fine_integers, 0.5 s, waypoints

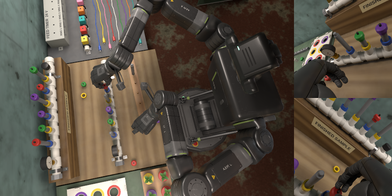R 595 -144 146, 0 0 -100, 100 -1 0, 8, tips 15 35 125, 24 57 126, 7 58 126, -10 40 66, -22 39 59. L 456 61 112, 0 0 -100, -86 -50 0, 40, tips 15 -19 124, 24 -74 125, 6 -75 126, -10 -40 66, -21 -39 59. Base. Camera 464 193 991, -6 -27 -96, -98 19 0
59508,-14380,14618,-22277,-22105,-33,784,1531,3467,12454,2397,5691,12571,676,5811,12552,-997,4030,6627,-2160,3918,5929,45623,6056,11192,27194,-15653,-8,4012,1497,-1932,12435,2385,-7435,12535,619,-7453,12564,-978,-3990,6615,-2094,-3940,5929,0,0,0

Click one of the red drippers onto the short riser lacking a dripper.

59528,-14320,14186,-22276,-22104,-29,116,1538,3712,12461,2343,5647,12520,620,5673,12503,-996,4032,6667,-2136,3921,5935,45615,6076,11195,27193,-15653,-10,4029,1502,-1915,12484,2384,-7466,12535,616,-7460,12561,-983,-3996,6663,-2068,-3936,5929,16,-6,1
